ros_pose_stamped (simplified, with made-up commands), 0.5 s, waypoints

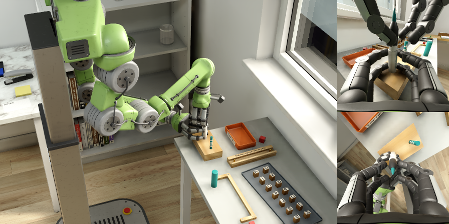R 444 -61 127, 0 0 -100, -56 -83 0, 24, tips 18 -20 146, 18 20 146, -18 18 145, -18 -18 145. L 456 -68 67, 58 -82 0, -82 -58 0, 12, tips 18 14 145, 18 -14 146, -18 -15 146, -18 14 145. Base. Camera -183 -1490 1382, 25 75 -61, 95 -33 -1
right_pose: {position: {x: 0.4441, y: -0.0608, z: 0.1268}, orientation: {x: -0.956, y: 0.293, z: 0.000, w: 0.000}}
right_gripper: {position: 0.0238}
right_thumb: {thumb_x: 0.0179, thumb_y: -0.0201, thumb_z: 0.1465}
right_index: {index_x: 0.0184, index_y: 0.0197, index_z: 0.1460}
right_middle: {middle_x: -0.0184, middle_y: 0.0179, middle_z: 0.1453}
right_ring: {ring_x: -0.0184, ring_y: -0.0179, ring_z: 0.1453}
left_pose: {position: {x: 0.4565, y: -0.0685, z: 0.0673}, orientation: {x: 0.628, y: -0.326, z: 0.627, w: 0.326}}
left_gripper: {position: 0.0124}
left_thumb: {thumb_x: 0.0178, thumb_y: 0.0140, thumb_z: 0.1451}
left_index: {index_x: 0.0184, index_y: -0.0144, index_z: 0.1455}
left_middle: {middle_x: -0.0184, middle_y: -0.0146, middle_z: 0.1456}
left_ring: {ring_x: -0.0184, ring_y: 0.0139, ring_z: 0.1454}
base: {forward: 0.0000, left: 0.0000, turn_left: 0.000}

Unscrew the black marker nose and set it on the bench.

right_pose: {position: {x: 0.4626, y: -0.0538, z: 0.1272}, orientation: {x: -0.632, y: 0.775, z: 0.001, w: 0.001}}
right_gripper: {position: 0.0257}
right_thumb: {thumb_x: 0.0179, thumb_y: -0.0210, thumb_z: 0.1467}
right_index: {index_x: 0.0184, index_y: 0.0208, index_z: 0.1470}
right_middle: {middle_x: -0.0184, middle_y: 0.0201, middle_z: 0.1461}
right_ring: {ring_x: -0.0184, ring_y: -0.0201, ring_z: 0.1462}
left_pose: {position: {x: 0.4566, y: -0.0682, z: 0.0667}, orientation: {x: 0.629, y: -0.326, z: 0.626, w: 0.326}}
left_gripper: {position: 0.0004}
left_thumb: {thumb_x: 0.0177, thumb_y: -0.0152, thumb_z: 0.1271}
left_index: {index_x: 0.0184, index_y: 0.0266, index_z: 0.1184}
left_middle: {middle_x: -0.0184, middle_y: 0.0266, middle_z: 0.1194}
left_ring: {ring_x: -0.0184, ring_y: -0.0280, ring_z: 0.1145}
